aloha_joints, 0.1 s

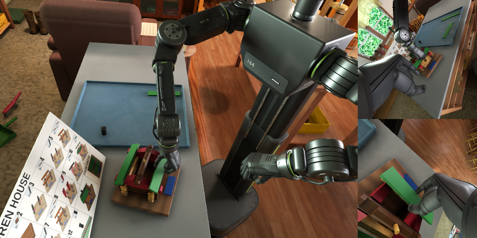R joints 85 7 -118 72 99 -49 -78, 532 22 135, 49 -20 -85, -61 62 -49, 18, tips 12 17 104, 12 59 106, 6 37 56, -8 35 50, -18 34 45. L joints 112 84 -116 126 105 -51 -31, 408 256 326, 4 1 -100, -42 91 -1, 17, tips 12 -18 104, 12 -60 105, 6 -36 62, -8 -34 55, -18 -33 50. Torso joints 917. Base. Camera 793 385 861, -44 -53 -72, -83 55 11
[1.957, 1.465, -2.024, 2.198, 1.840, -0.891, -0.539, 0.21, 0.012, -0.018, 0.104, 0.012, -0.060, 0.105, 0.006, -0.036, 0.062, -0.008, -0.034, 0.055, -0.018, -0.033, 0.050, 1.479, 0.117, -2.059, 1.258, 1.726, -0.858, -1.367, 0.23, 0.012, 0.017, 0.104, 0.012, 0.059, 0.106, 0.006, 0.037, 0.056, -0.008, 0.035, 0.050, -0.018, 0.034, 0.045, 0.917, 0.000, 0.000, 0.000]

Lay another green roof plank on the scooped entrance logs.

[1.957, 1.465, -2.024, 2.198, 1.840, -0.891, -0.539, 0.21, 0.012, -0.018, 0.104, 0.012, -0.061, 0.105, 0.006, -0.036, 0.062, -0.009, -0.034, 0.055, -0.018, -0.033, 0.050, 1.448, 0.129, -2.036, 1.235, 1.755, -0.855, -1.427, 0.04, 0.013, 0.023, 0.104, 0.013, 0.054, 0.105, 0.006, 0.037, 0.056, -0.008, 0.035, 0.050, -0.017, 0.034, 0.045, 0.917, 0.000, 0.000, 0.000]
